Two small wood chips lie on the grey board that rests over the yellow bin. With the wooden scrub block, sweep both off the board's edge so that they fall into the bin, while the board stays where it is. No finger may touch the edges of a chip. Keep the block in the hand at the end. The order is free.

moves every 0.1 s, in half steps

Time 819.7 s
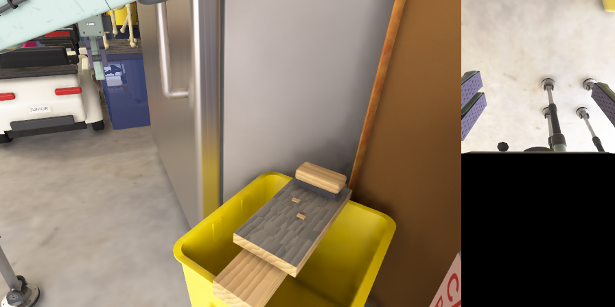C529 R416552443500600500540500408120e474494374

hold
R506488482500502500500
R518470456500506500500
R530460435500512500500
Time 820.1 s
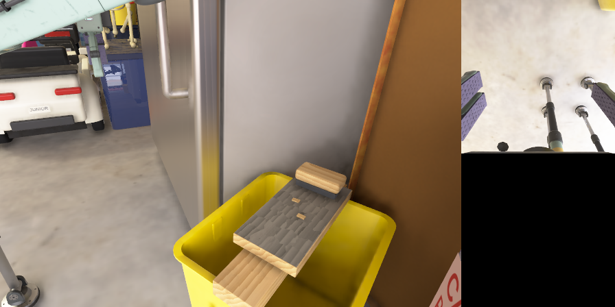C529 R419548437500600501537501407120e474494368

R536458421500518500500
R543462413498524501500
R551468410497526499500
R559476412497528499500e459512372
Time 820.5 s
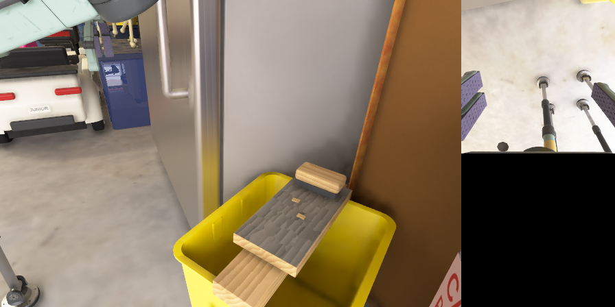C529 R429541419500600501521501402120e471497343

R564484416497530499500e438492369
R573490420497532499500e435502378
R578498429497532499500e431498395
R587506435498532501500e429496412
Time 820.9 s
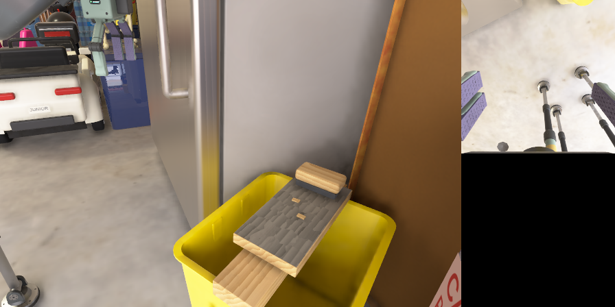C529 R445539403500600500497500400120e457498317

R590512440499532498500e443506434
R595518451499532498500e461510456
R595522460499530498500e462482472
R599526467499528498500e476482487
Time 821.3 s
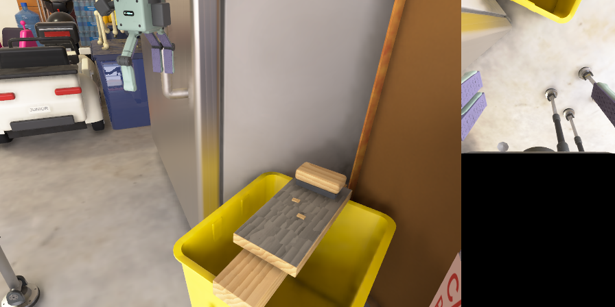C529 R464543393500600500475500403120e446497306

R602530475498526497500e498502497
R604534483499524498500e514512508
R602534491501524497500
R601536497500522496500
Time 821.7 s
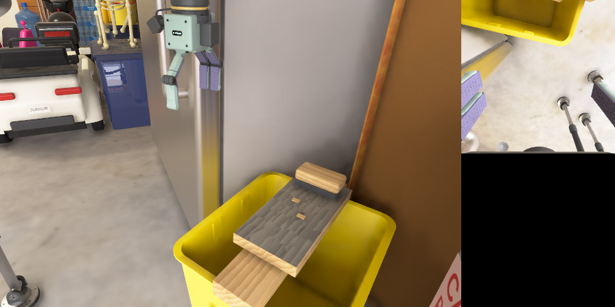C529 R486550389500600500457500409120e448499307

R603538503498520497500
R600538509499516498500e539514537
R601542515501516497500e542518542
R597540520500514496500e544520548
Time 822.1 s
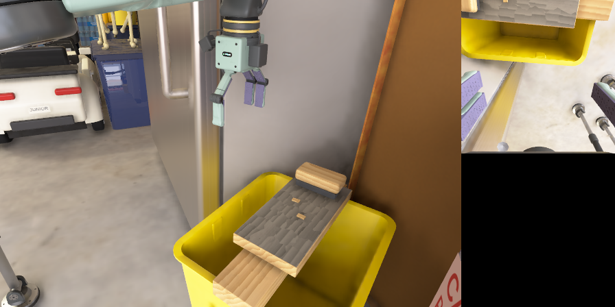C529 R508558391500600500446499416120e457503315

R599542524500514496500e546520556
R595540529501510497500e547526561
R596540535501506497500e546526568
R594542538e543522574
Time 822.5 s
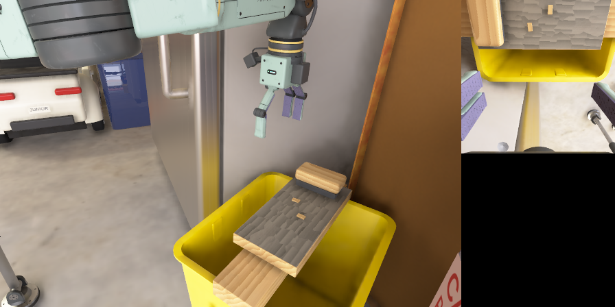C529 R528567397500600500441499419120e467508328

R589540542e543530582
R583534543e536534581
R573532542
R568530543
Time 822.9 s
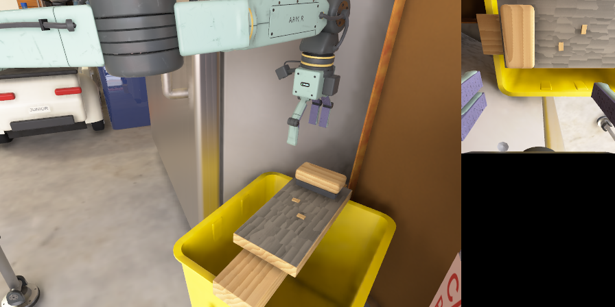C529 R545574405500600500441500419120e475515345

R564528543
R543520532
R519510516
hold
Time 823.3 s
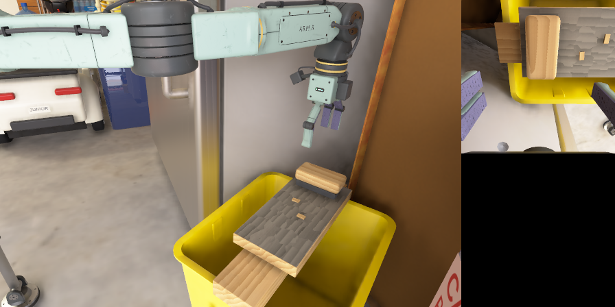C529 R552578410500600499441500419120e478518359

R501500502499502498500
hold
R501500502500500500462
R506518494
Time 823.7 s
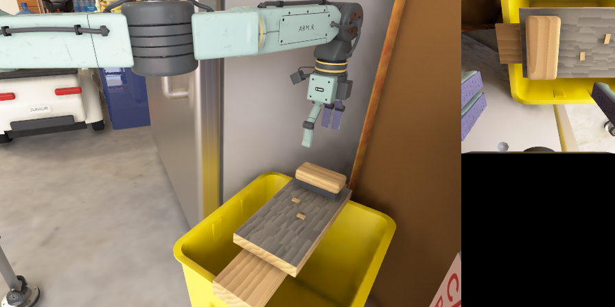C529 R553578410501600499441500420119e478518359

R513548483
R517568478
R515574482e499532503
R509564488e499524503
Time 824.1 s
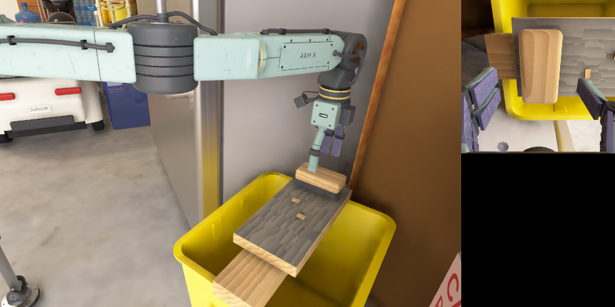C529 R556592406500600499441499420088e478524360

R505554492
R502540499
R500534500
R502522499
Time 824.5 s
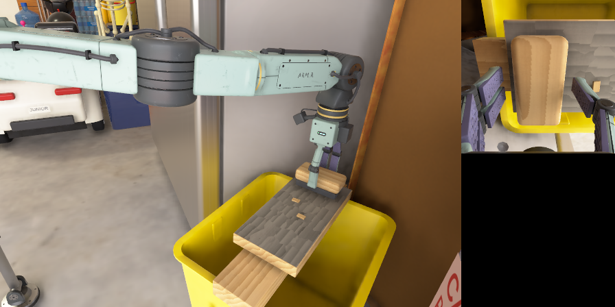C529 R556600406500600499441500420082e478529361

hold
R500502500
hold
R500500500500502500460
hold
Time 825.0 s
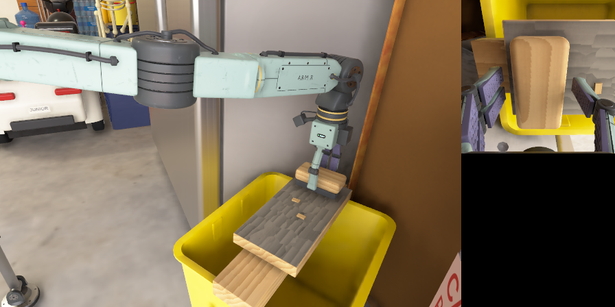C529 R556601405501600499440500420081e478530361

hold
hold
hold
hold
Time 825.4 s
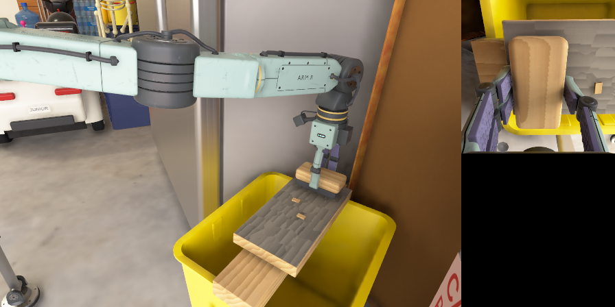C529 R556601406501600499440500420056e478530361

hold
hold
hold
hold
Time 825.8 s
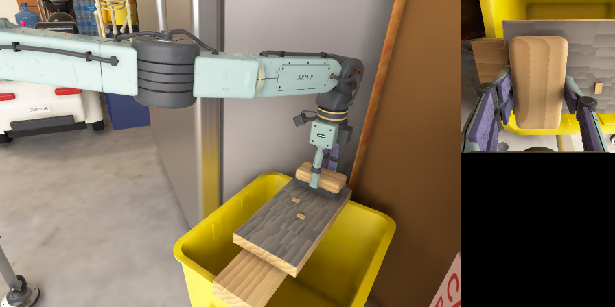C529 R556601406501600499440500420055e478530361

R491486496500488500500
R482476494500476500500
R476478491500470500500
R473490491500468500500
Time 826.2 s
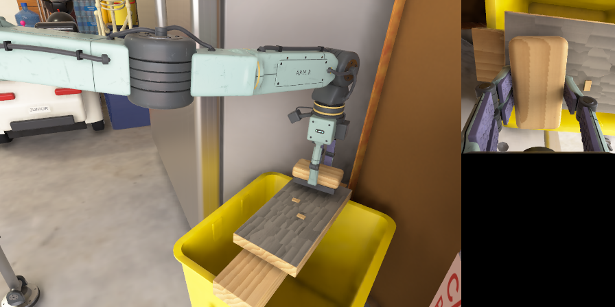C529 R553598405501600499452500412055e477528355

R470498490500468500500e490494457
R471502492501468502500e490494464
R475514494501470502500e493502474
R481524493501474502500
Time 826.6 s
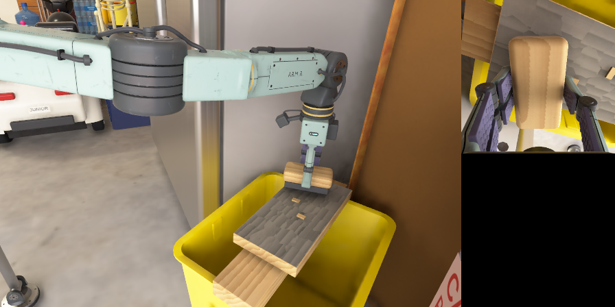C529 R547599403501600500474500403055e475528347

R491516496500484500500
hold
R498500501
hold
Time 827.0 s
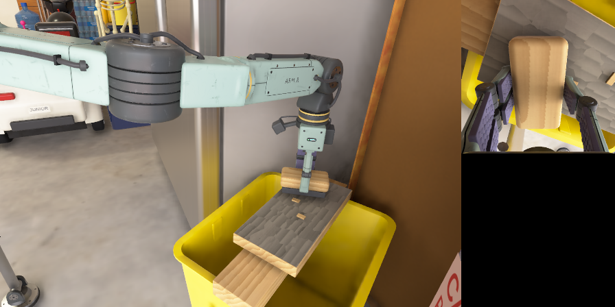C529 R546601402501600500481500402055e475529346

R499500498500498500500
R496498486500486500500
R490498473500472500500
R491498466500464500500
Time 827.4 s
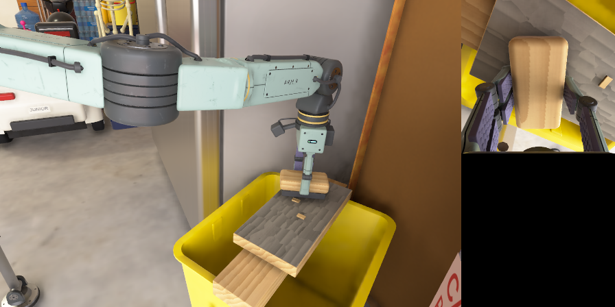C529 R545601399502600500492500400055e474529342

R492500465500464500500
R496500463498464501500
R497500464498464501500e490496476
R501500467501464502500e493494481
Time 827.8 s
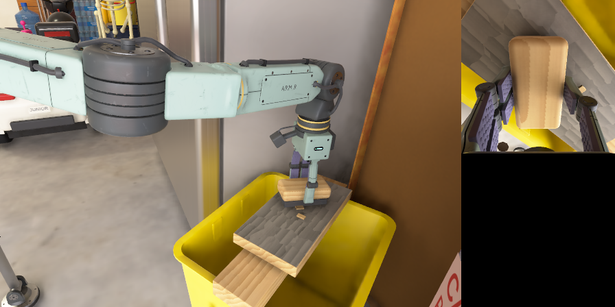C529 R543601392501600500519500402055e472529336

R504498465500464500500e493492481
R506498464500464500500
R505498466500464500500
R509498464500466500500
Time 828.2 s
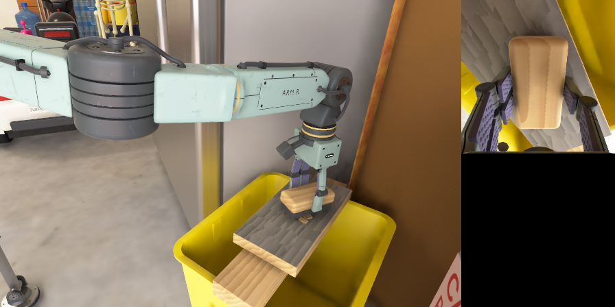C529 R544601384501600501545500411055e470528332

R511500468500464500500
R513500468500464500500
R516500469500466500500
R521498469500470500500
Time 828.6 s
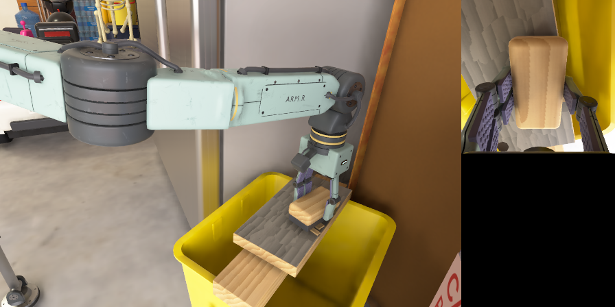C529 R547601377501600501567500426055e469529331

R523498472499476498500e503494505
R524496474499486498500e505494509
R524488478e508492514
R518470484
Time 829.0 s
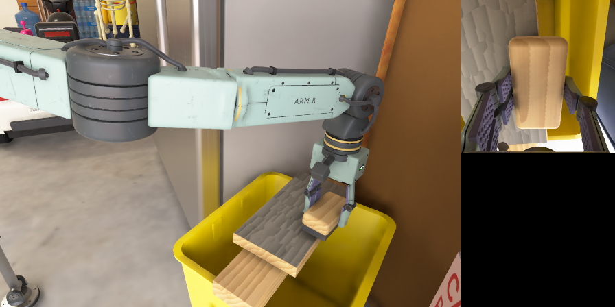C529 R552600371501600501575500434055e470528333

R514452489
R509440492
R503438498
R502448499
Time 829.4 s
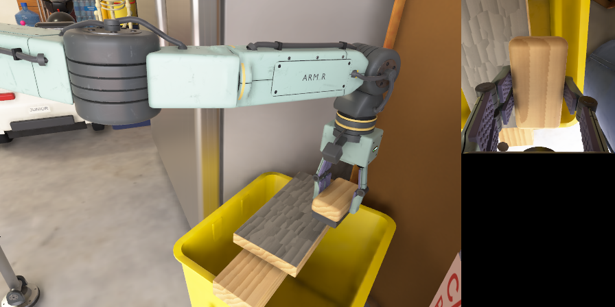C529 R554589370501600501575500434055e471523333

R500462500
R500480500
hold
hold
